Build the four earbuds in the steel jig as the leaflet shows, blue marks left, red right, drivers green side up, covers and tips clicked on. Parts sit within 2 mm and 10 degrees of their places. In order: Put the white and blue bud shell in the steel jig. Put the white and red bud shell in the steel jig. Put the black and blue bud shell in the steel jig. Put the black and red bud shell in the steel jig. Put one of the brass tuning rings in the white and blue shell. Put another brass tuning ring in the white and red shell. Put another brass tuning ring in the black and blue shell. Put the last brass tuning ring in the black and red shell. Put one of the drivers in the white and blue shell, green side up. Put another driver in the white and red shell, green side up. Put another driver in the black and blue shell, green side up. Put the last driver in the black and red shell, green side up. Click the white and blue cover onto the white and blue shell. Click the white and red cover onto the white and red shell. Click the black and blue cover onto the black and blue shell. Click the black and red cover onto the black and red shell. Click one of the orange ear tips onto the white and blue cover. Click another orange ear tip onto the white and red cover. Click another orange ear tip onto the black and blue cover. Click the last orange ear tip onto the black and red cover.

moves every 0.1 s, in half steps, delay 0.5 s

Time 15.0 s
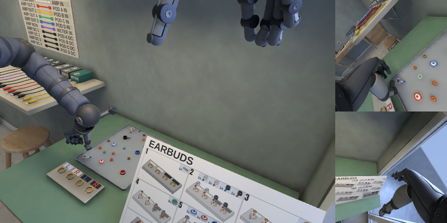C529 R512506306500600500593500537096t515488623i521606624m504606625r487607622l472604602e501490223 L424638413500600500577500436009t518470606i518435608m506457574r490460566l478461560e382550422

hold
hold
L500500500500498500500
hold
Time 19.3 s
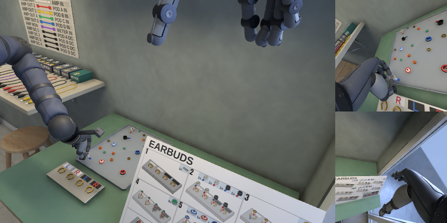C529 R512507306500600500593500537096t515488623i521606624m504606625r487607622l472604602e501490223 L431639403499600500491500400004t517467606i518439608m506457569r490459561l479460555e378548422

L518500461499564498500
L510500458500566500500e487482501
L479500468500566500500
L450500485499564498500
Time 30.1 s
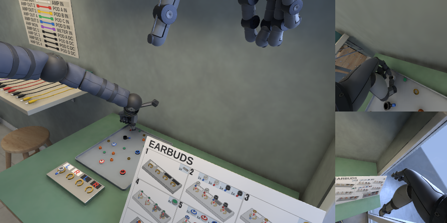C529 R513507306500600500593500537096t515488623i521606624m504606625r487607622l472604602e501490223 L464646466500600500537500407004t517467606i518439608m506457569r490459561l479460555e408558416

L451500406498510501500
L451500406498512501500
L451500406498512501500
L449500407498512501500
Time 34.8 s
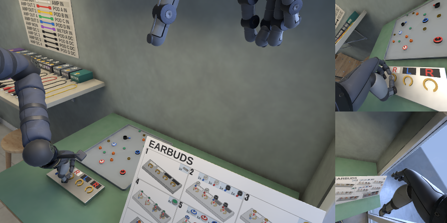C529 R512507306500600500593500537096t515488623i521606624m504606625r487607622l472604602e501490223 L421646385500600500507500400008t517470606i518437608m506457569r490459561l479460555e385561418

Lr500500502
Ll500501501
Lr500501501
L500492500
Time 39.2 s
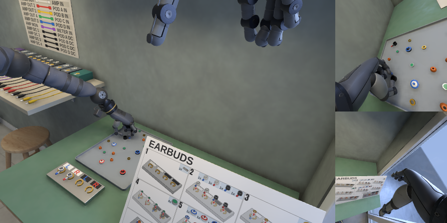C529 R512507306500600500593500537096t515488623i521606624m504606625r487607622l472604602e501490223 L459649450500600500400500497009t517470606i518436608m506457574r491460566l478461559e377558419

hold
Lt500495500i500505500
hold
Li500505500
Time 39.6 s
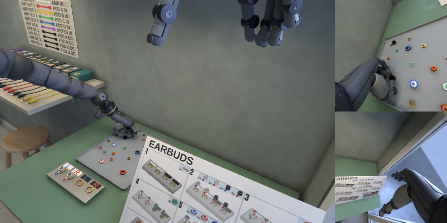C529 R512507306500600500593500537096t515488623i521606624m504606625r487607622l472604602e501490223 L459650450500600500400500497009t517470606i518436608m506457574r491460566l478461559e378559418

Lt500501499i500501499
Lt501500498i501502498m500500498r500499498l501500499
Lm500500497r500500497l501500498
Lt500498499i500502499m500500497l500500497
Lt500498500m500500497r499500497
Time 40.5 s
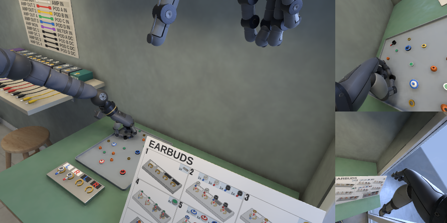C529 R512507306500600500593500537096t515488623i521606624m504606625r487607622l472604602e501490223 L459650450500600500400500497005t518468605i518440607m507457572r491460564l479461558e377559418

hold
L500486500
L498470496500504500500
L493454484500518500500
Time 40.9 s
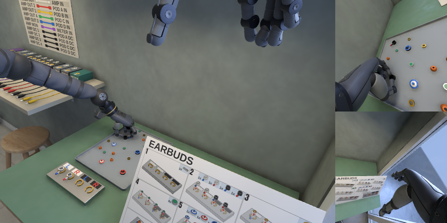C529 R512507306500600500593500537096t515488623i521606624m504606625r487607622l472604602e501490223 L459650450500600500400500497005t517467606i518439607m507456569r490460561l478460555e377559418

L486452465498534501500
L478464442500550500500
L474478426500560500500e480478505
L472490423498562501500e491484504
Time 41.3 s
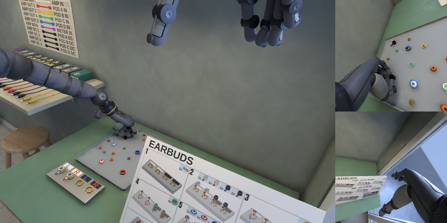C529 R512507306500600500593500537096t515488623i521606624m504606625r487607622l472604602e501490223 L459649450500600500400500497005t517467606i518439607m507456568r490459561l479460555e377558418

L474496428498564501500e498496501
L476500432498564501500
L477500434498564501500
L478498435498564501500
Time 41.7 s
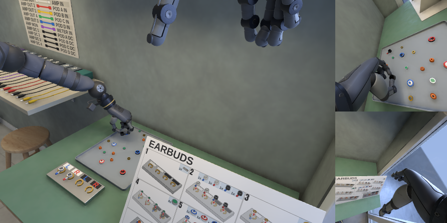C529 R512507306500600500593500537096t515488623i521606624m504606625r487607622l472604602e501490223 L455640440500600501403500525005t517467606i518439607m507456568r490459561l479460555e371551420

L477498438498564501500
L477500440500564500500
L479500439500564500500
L479498437498564501500
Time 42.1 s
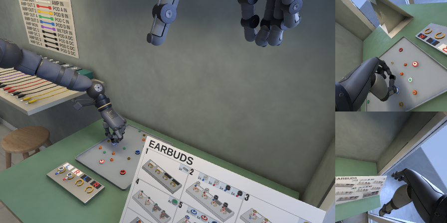C529 R512507306500600500593500537096t515488623i521606624m504606625r487607622l472604602e501490223 L450639425500600501425500567005t517467606i518439607m507456568r490459561l479460555e371551420

L477498438498562501500
L475500434500562500500
L476498432501564502500
L474498428501564502500
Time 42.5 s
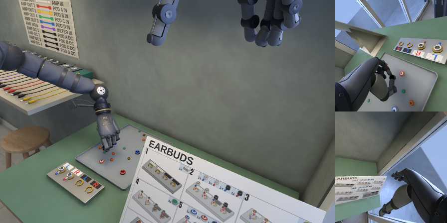C529 R512507306500600500593500537096t515488623i521606624m504606625r487607622l472604602e501490223 L445638414500600501459500591005t517467606i518439607m507456568r490459561l479460555e372552420

L473500425499562503500e525514497
L474502426498552501500
L478506435500542500500
L483514457500530500500
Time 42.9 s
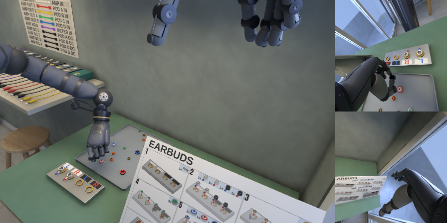C529 R512507306500600500593500537096t515488623i521606624m504606625r487607622l472604602e501490223 L440638398501600500511500599005t517467606i518439607m507456568r490459561l479460555e377556419

L492518477498518501500
L496514491498508501500
L499508498
hold
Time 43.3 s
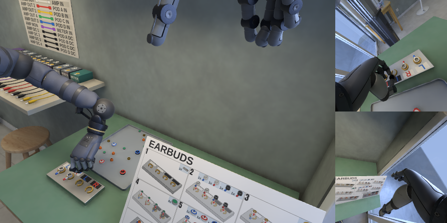C529 R513507306500600500593500537096t515488623i521606624m504606625r487607622l472604602e501490223 L434638383500600500551500586005t517467606i518439607m507456568r490459561l479460555e381560418

hold
hold
L500500500
hold
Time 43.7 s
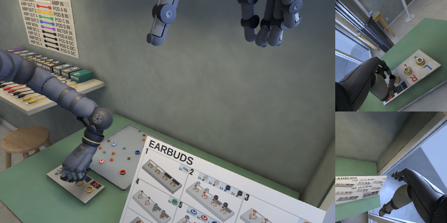C529 R512507306500600500593500537096t515488623i521606624m504606625r487607622l472604602e501490223 L432641378500600500562500579005t517467606i518439607m507456568r490459561l479460555e383562417

hold
L500502500506502499500
L501502497512502497500t500498499i500502500
L501502497513500494500
L499504498513500494500
L497508499514500496500
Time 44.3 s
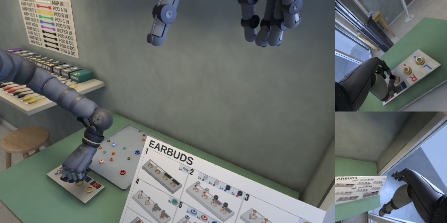C529 R512507306500600500593500537096t515488623i521606624m504606625r487607622l472604602e501490223 L432642378500600500561500579005t517467606i518439607m507456568r490459561l479460555e383562417

L499508498512500497500
L502508499
L500508500502500499500
L500508500
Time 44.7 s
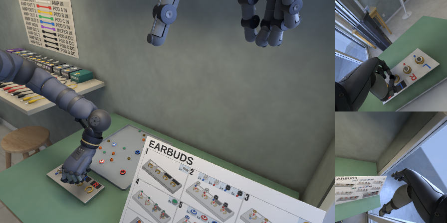C529 R512507306500600500593500537096t515488623i521606624m504606625r487607622l472604602e501490223 L433643378503600509562491578005t517467606i518440608m507456568r490459561l479460555e383562417

L499506498
L499504498
L500504500
L500504500
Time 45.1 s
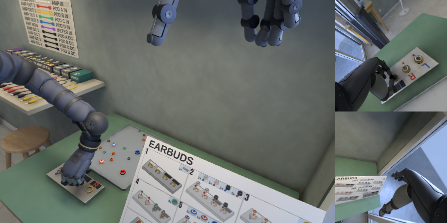C529 R512507306500600500593500537096t515488623i521606624m504606625r487607622l472604602e501490223 L433644378505599514562486578005t517467606i518440608m507456568r490459561l479460555e383563417

L500506500
L498506501
L498504501
Li501503499
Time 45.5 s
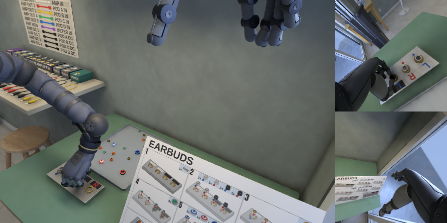C529 R512507306500600500593500537096t515488623i521606624m504606625r487607622l472604602e501490223 L433645378505599514561486578005t517467606i518440608m507456568r490459561l479460555e383564417

hold
hold
Lt500499500i500502500
L499500503t501500500i499500500
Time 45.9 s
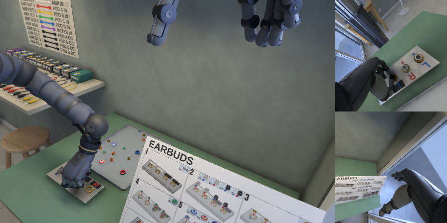C529 R512507306500600500593500537096t515488623i521606624m504606625r487607622l472604602e501490223 L433646378505599514562486578005t517467606i518439608m507456568r490459561l479460555e383564416

Lt500502500i499498500
L500500500t500504501i499497499
Lt500503500i500497500
Lm500500502r500500502l500500501
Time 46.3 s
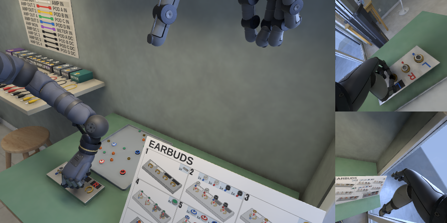C529 R512507306500600500593500537096t515488623i521606624m504606625r487607622l472604602e501490223 L433646378505599514562486578004t517467606i518439608m507456568r490459561l479460555e383564416

Li500499500m500500504r500501503l500501503
Lm500501504
L500496500m500500503r500500502l501501503
L501484502500498500500m500500502r500500502
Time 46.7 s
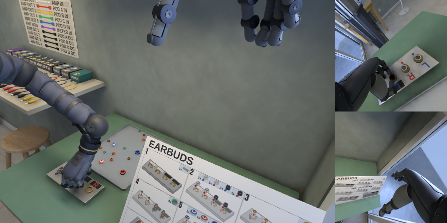C529 R512507306500600500593500537096t515488623i521606624m504606625r487607622l472604602e501490223 L433646378505599514561486578008t517470606i518437608m507456568r490459561l479460555e383564416

L504472505498494501500r500500502
L519472518492480501500
L537476534486464504500
L547486547482450504500
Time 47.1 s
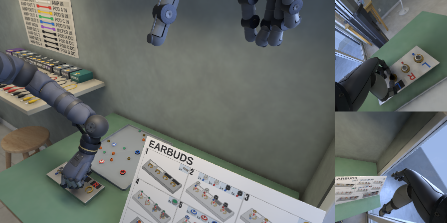C529 R512507306500600500593500537096t515488623i521606624m504606625r487607622l472604602e501490223 L433646378505599514562486578009t517470606i518435608m507457572r490460564l478461558e383564416

L551494550481444502500
L548500544488440499500
L544502539495438498500
L541502537500438500500
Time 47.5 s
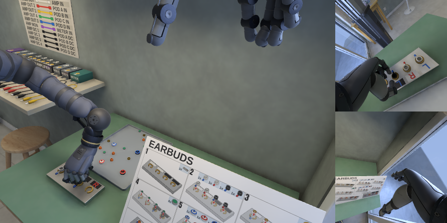C529 R512507306500600500593500537096t515488623i521606624m504606625r487607622l472604602e501490223 L435641381503599511553490584010t517470606i518435608m507456574r490460566l479461560e382562417

L540502535502440499500
L537502534502440499500
L535504535500440500500
L537502534499438498500e488488503
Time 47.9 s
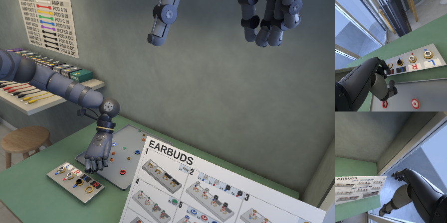C529 R513507306500600500593500537096t515488623i521606624m504606625r487607622l472604602e501490223 L446640390500600500514500599010t517470606i518435608m507456574r490460566l479461560e382561418

L536502532501438497500
L534502531502440499500
L533502529502440499500
L534500531502440499500
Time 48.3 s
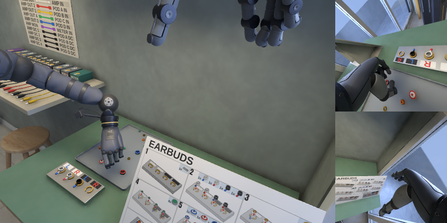C529 R512507306500600500593500537096t515488623i521606624m504606625r487607622l472604602e501490223 L455641399499600500463500593010t517470606i518435608m507456574r490460566l479461560e379560418

L534500531502440499500
L535500530500438500500
L535502530499438498500
L535502530501438497500
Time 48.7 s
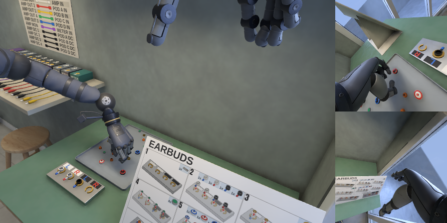C529 R512507306500600500593500537096t515488623i521606624m504606625r487607622l472604602e501490223 L462641405499600500430500571010t517470606i518435608m507456574r490460566l479461560e377559418

L536502532502440499500
L538502531500440500500
L540502535500438500500
L541502537503436501500
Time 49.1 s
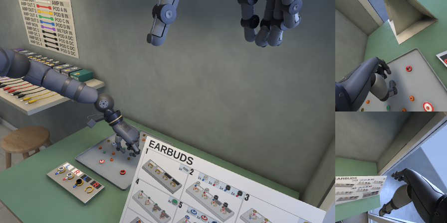C529 R512507306500600500593500537096t515488623i521606624m504606625r487607622l472604602e501490223 L469641412499600499406499533010t517470606i518435608m507456574r490460566l479461560e377558419

L541504538503436501500
L545504541501438502500
L546504543501440502500
L545506541503446501500
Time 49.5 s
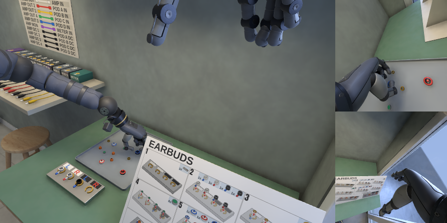C529 R512507306500600500593500537096t515488623i521606624m504606625r487607622l472604602e501490223 L477642418500600499401500489010t517470606i518435608m507456574r490460566l479461560e379561418

L540508535503456501500e559526476
L529512526503468501500
L516514517501478502500
L507512506500488500500
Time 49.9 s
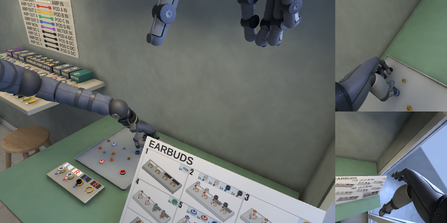C529 R512507306500600500593500537096t515488623i521606624m504606625r487607622l472604602e501490223 L488643428500600499419499441010t517470606i518435608m507456574r490460566l479461560e390573411

L501506502
hold
hold
hold
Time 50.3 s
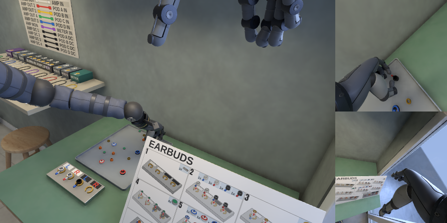C529 R513507306500600500593500537096t515488623i521606624m504606625r487607622l472604602e501490223 L494645434500600499436499423010t517470606i518435608m507456574r490460566l479461560e400578406

L500500500500498500500
hold
hold
L500508500
L500516500
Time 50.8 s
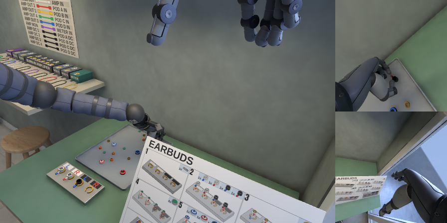C529 R512507306500600500593500537096t515488623i521606624m504606625r487607622l472604602e501490223 L495646434500600499438500422010t517470606i518435608m507456574r490460566l479461560e401578406

L499518498
L499516498
L501510497
hold
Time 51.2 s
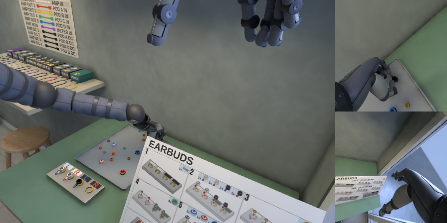C529 R512507306500600500593500537096t515488623i521606624m504606625r487607622l472604602e501490223 L495646434500600499439500421010t517470606i518435608m507456574r490460566l479461560e401578406

L500500500
hold
hold
Lt500495501i500505500
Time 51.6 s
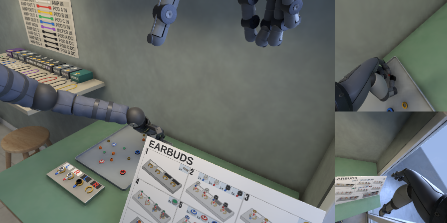C529 R512507306500600500593500537096t515488623i521606624m504606625r487607622l472604602e501490223 L495650434500600499439500421010t517470606i518435608m507456574r490460566l479461560e402580405

hold
Li501505499
Lt500502499i500501499
Lt501500498i501503498m500500499r500500498l500500498
Li500502499m500500497r500500497
Li500502499l500500497
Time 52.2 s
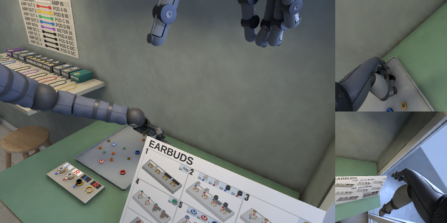C529 R512507306500600500593500537096t515488623i521606624m504606625r487607622l472604602e501490223 L495650434500600499439500421006t517468606i518438608m507456574r490460566l479461560e402580404

Lt500498500m500500497r500499497
Lm500500497l500499498
hold
Li501503499
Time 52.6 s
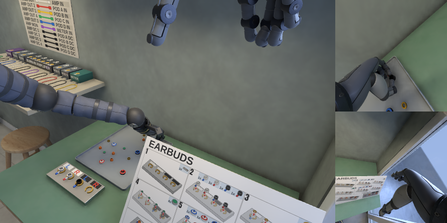C529 R512507306500600500593500537096t515488623i521606624m504606625r487607622l472604602e501490223 L495650434500600499439500421005t517468606i518440607m507456573r490460565l479461559e402580404

hold
hold
L500486500500504500500
L499470498500508500500
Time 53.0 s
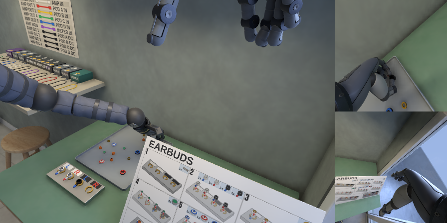C529 R512507306500600500593500537096t515488623i521606624m504606625r487607622l472604602e501490223 L495650434500600499439500421005t518468606i518440607m507456569r490459561l478460556e402580404

L491458491502522499500
L482456480500538500500
L471464465500552500500
L463478455500562500500
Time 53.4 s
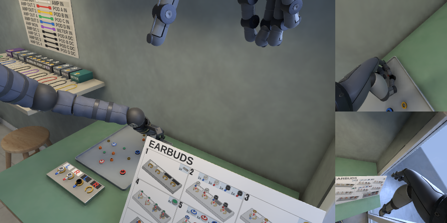C529 R512507306500600500593500537096t515488623i521606624m504606625r487607622l472604602e501490223 L495650434500600499438500421005t518468606i519440608m507456568r490459561l478460556e402580404

L459490453500566500500
L463496455498566501500
L466498458498566501500
L469498459498566501500
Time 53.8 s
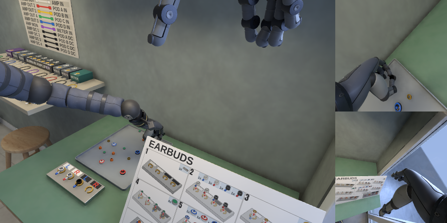C529 R512507306500600500593500537096t515488623i521606624m504606625r487607622l472604602e501490223 L491640430500600500420500440005t518468606i519440608m507456568r490459561l478460556e393574411

L469498461498566501500
L470498463497566499500
L468498464497566499500
L470500463500566500500
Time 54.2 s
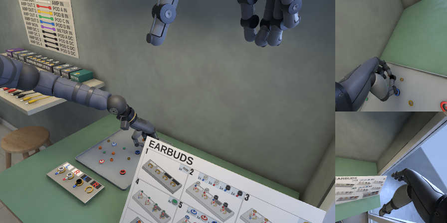C529 R512507306500600500593500537096t515488623i521606624m504606625r487607622l472604602e501490223 L484639421500600501402500478005t518468607i519440608m507456568r490459561l478460556e385567415

L471500465500566500500
L471500465498566501500
L473500464498566501500
L473498464498564501500
